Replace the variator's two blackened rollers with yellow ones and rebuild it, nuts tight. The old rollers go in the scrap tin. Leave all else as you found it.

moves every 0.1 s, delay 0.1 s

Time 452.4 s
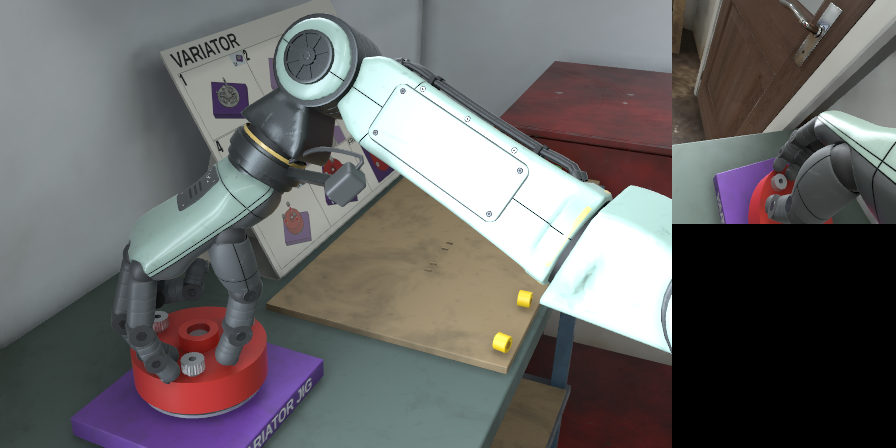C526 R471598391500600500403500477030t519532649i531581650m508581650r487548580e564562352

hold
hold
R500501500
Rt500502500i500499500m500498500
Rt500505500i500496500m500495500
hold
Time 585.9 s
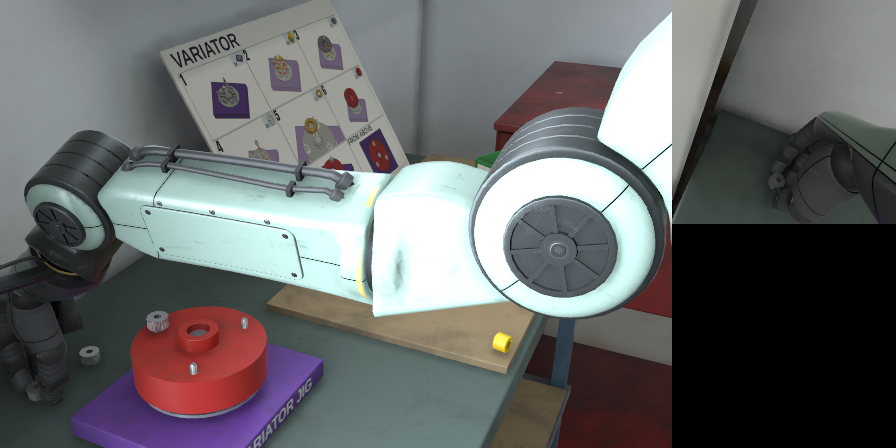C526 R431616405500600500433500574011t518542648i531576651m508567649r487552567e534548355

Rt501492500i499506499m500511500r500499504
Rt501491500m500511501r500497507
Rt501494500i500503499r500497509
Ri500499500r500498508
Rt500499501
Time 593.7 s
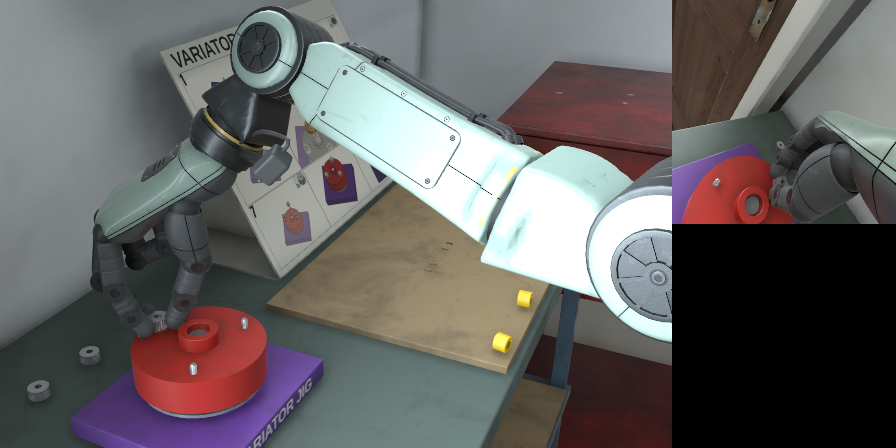C526 R460598407500600500401500487008t520543648i531569650m507571649r487552568e554556362

R499501501499461500500t501523492i497488496m500490496
R499500501499469500500t500510497i499495498m500496498
R499500501499480500500t501500500i500501500m500501500
R499499500500496500500
R499497499500511500500t500500499i500501500m500501500
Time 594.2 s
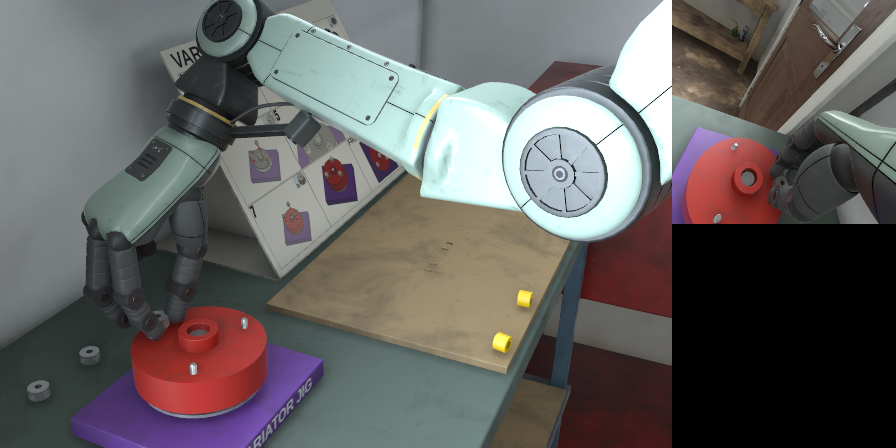C526 R459598408499600500426500433010t520541649i532570650m507572649r487552568e543546375

R499496499500524500500t499500500m500501500
R499497499500534500500t500499500i500502500m500502500
R500499499500537500500t500497500i499504500m500504500
R500500499500536500500t500498499m500502500
R499500499500536500500t500498499i500502500
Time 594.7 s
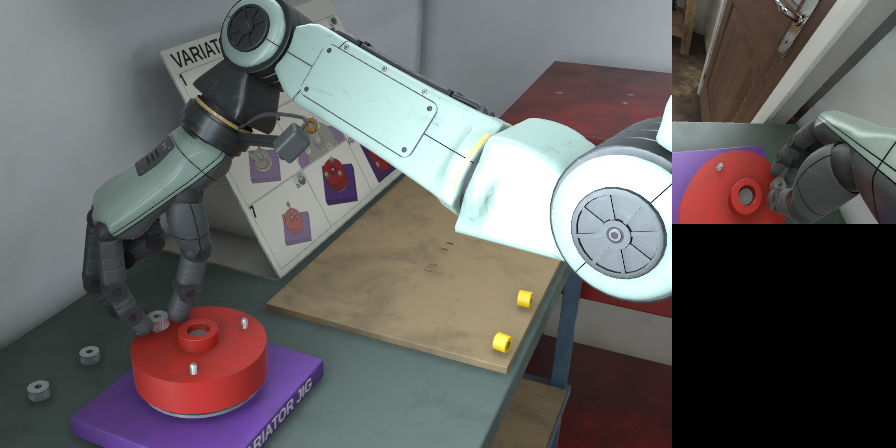C526 R459597408500600500403500474016t520538649i532573650m507574649r487552568e551554365

R499500500501534500500i500502500r500498505
R500500500501533500500t500499500i500501500m501500500r500497508
R500500499501533500500
R500501499501532500500t501498501
R500500498501531500500
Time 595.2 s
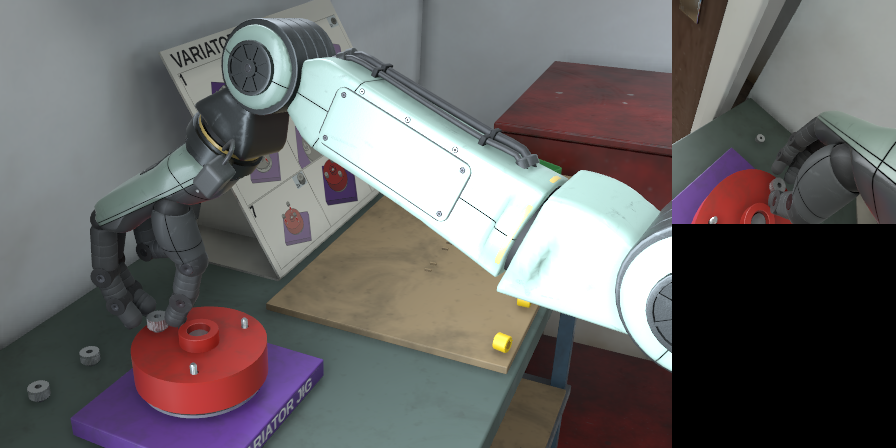C526 R459597408500600499408500539018t519538648i531576650m508575649r487549575e558560354

R500500499501532500500t501498501
R500500500501532500500t501497501
R500501500500532499500
R499500500500533499500
R499500500501535499500t499502500i500499500r500499504
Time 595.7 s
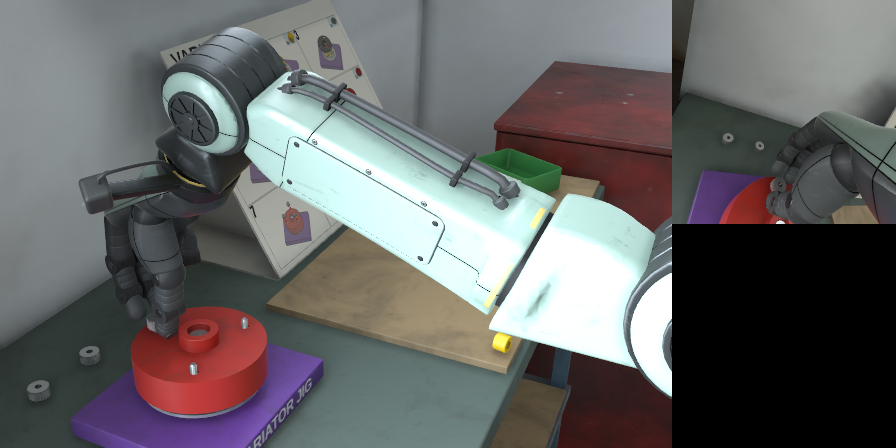C526 R459597407499600499446500584021t520535649i531576650m508575649r487549575e555560349

R499500500501537499500t499506500i500495500m500496501
R500500500500538499500
R500500499500532499500t500506500i500495500m500495500
R499503499501522499500t500501500i499494500m500494500
R500503499500507499500t501507498i499496499m500495498
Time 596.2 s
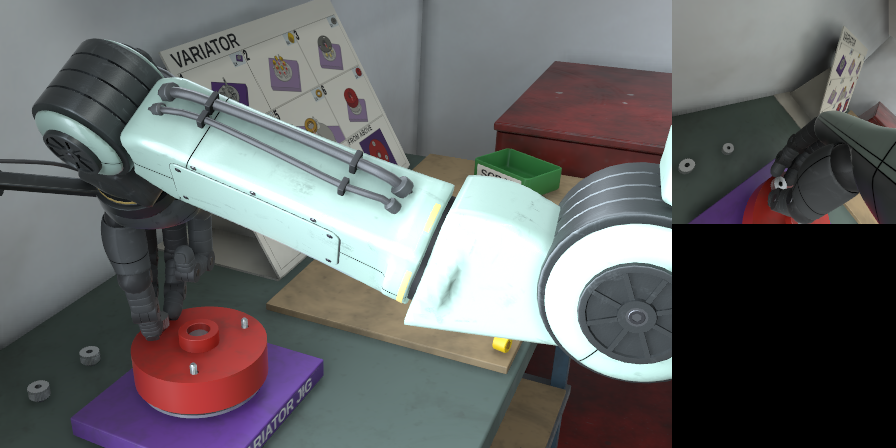C526 R459597407499600500510500600013t519540649i531572650m508573651r487548579e541554349

R500502499500492499500t502518494i498493497m499491496r500501497
R500502499500478499500t503528489i498489495m499487493r500500496
R501501499500467500500t503528489i498488495m499487493
R501501499500463500500i498487495m499486493r500500497
R501501500500464500500i497487495r500500497
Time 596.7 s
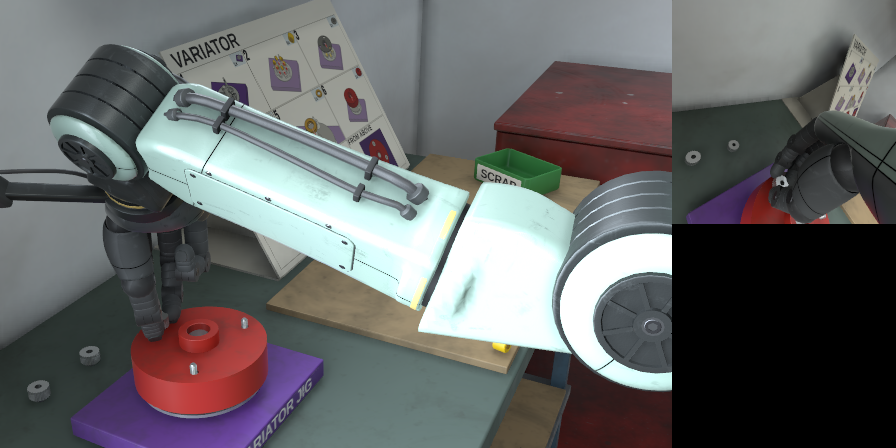C526 R459598407500600500488500599009t520543648i531570650m508571650r487548576e546557348

R501501500500465500500t502526490r500500497
R501501501500466500500r500501497
R501501501500467501500r500501497
R501501501500468501500
R500501501500468500500t501526490i497487495r500501497
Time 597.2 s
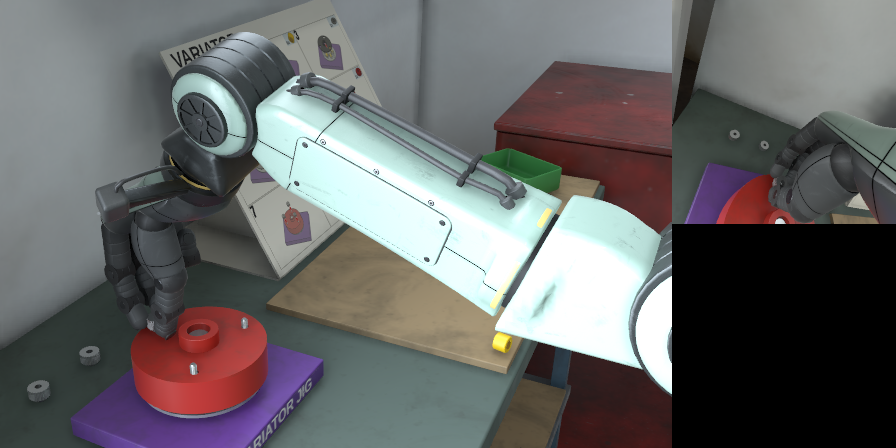C526 R459598407500600500430500571008t520543648i531569650m507570649r487549571e557561349

R500501501499468500500
R500501501499468500500
R500501501500468500500r500502499
R500501501500467500500
R500500501499466500500
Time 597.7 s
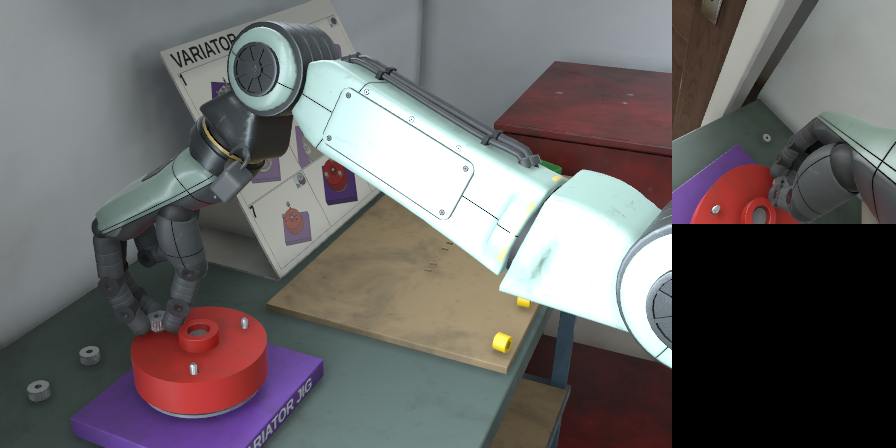C526 R460598407500600501402500518008t520543648i531569650m507570649r487551568e557559356

R500500501499465500500
R499501501500463500500
R499501501500461500500t500526490m501487494
R499500501499465500500t500515495i498493497m501493497
R499500501499475499500t500501500i500499500m500499500
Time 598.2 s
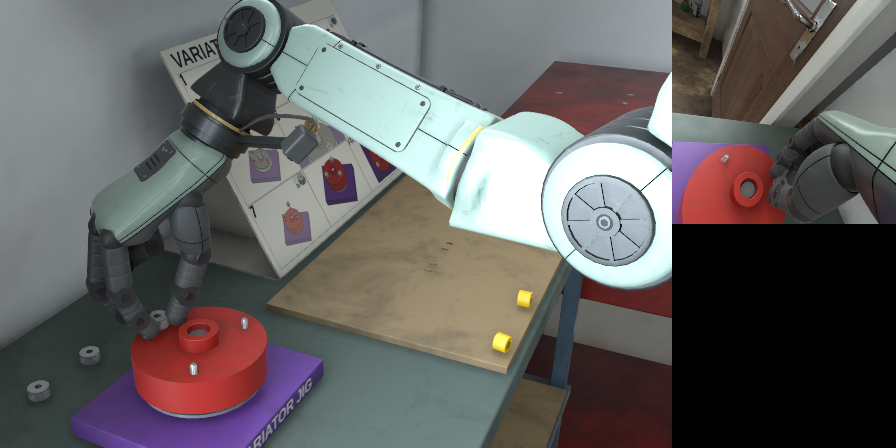C526 R460598408500600501413500451008t520543648i531569650m507570649r487552568e547551370

R499499500t500500499i500501500m499500500
R499497499500505500500t500500499m499501500
R499496499500520500500i500501500
R500497499500531500500t500501500i500501500m500502500
R500499499500536500500t500498500i500504500m500504500
